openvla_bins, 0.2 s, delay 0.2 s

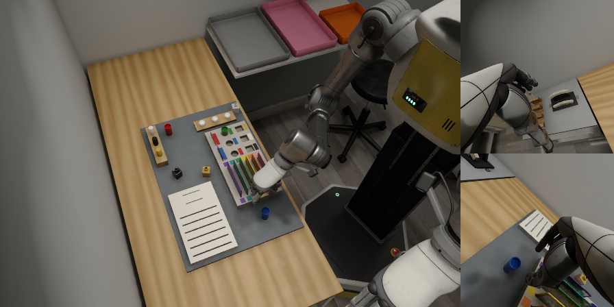R 109 143 1171, -4 58 82, -85 41 -33, 29, tips 13 19 134, 16 82 136, 7 47 80, -11 44 71. L 232 226 574, 0 57 82, 81 -48 34, 104, tips 9 10 133, 25 -112 135, 7 -113 135, -11 -113 131. Base. Camera 1156, 0 -57 -82

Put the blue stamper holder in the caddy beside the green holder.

129 136 138 128 128 128 72 128 128 128 128 128 128 128 128 128 128 128 128 128 128 128 128 128 128 255 128 128 128 128 128 128 128 128 128 128 128 128 128 128 128
